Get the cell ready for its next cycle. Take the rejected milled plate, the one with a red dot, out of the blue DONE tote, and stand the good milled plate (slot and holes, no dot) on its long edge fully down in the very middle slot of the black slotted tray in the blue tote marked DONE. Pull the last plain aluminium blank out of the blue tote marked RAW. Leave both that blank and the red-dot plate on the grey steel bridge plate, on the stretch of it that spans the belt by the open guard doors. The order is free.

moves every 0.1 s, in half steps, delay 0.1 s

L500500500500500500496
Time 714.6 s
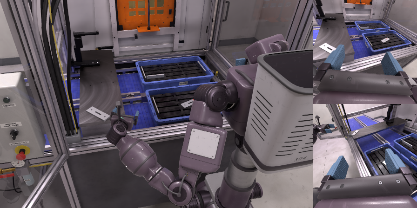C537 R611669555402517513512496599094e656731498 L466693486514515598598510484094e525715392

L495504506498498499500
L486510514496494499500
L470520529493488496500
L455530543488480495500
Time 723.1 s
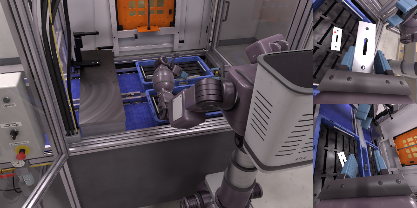C537 R586702591409528529489414550043e664729510 L551706595583556505535455418050e520706510

L578488535496528492500e532454561
L555490525498520493500e513458543
L535494517498512496500e505470528
L516496509500506497500
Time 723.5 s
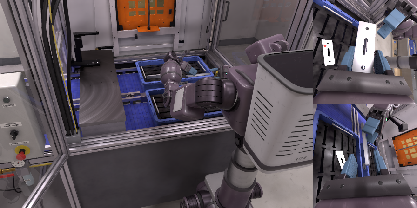C537 R586703592409529530489413548043e664729510 L564705601585552490519452415050e525697520

R500500500
hold
L498500499
hold
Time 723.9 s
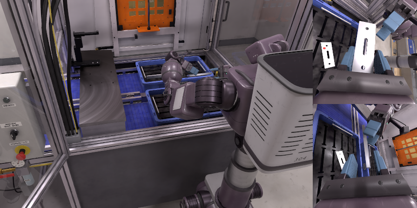C537 R586703592409529530489413549043e664729510 L564704601585552490519452414050e525697521

hold
R500498500 L500498500
Re498510506 Le500510503
Re495520512 Le499518504
R500500500e496528515 L500498500e498526506
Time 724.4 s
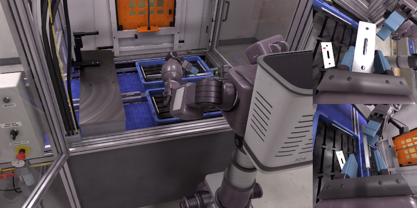C537 R586702592409529530489413549043e663731511 L564704601585552490519452414050e525699521

Re496528517 Le496526507
Re495532522 Le495530509
Re495534525 Le494534510
Re494536526 Le494536513
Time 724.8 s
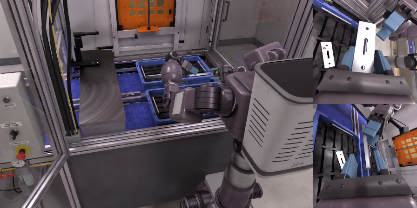C537 R586702592409529530489413549043e662737515 L564704601585552490519452414050e524705523

Re492536528 Le496538515
Re492536528 Le496538515
Re494534526 L500498500e496536515
R501500498e493530523 Le496532515
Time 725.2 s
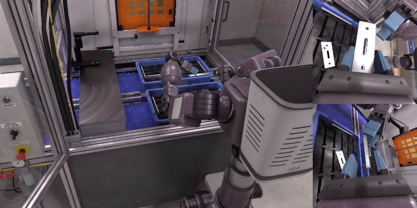C537 R586702592409529530489413549043e661744520 L564704601585552490519452414050e523713525

Re494526519 L500500500e495526512
R500502500e496520515 Le497520510
R499502502e497514510 L500502500
hold
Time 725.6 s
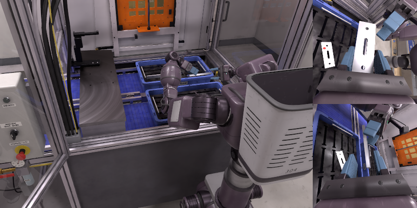C537 R586702592409529530489413549043e660748524 L564704601585552490519452414050e522717527

hold
hold
hold
R500502500
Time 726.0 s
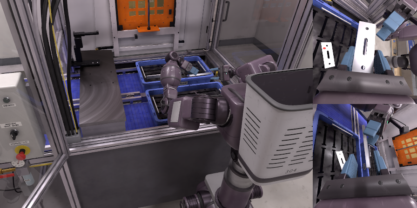C537 R586702592409529530489413548043e660748524 L564704601585552490519452414050e522717528

L500500500
R497502500
R490504505
R477508512
R466512518502500501500
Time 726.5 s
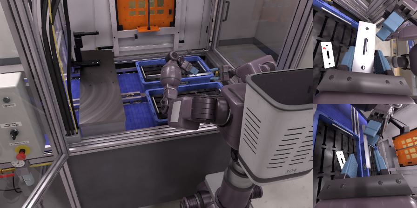C537 R585703593409529530489413548043e658748524 L564704601585552490519452414050e522718528

R459512520
R462512517502500501500
R468510512
R479508509
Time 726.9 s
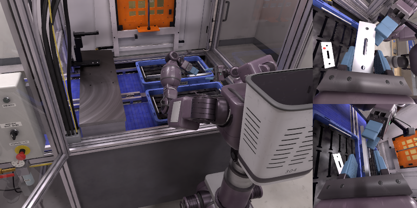C537 R577706597409528530489413547043e654747525 L564704601585552490519452414050e522718528

R489504507
R496502502
hold
R501500498500500500460
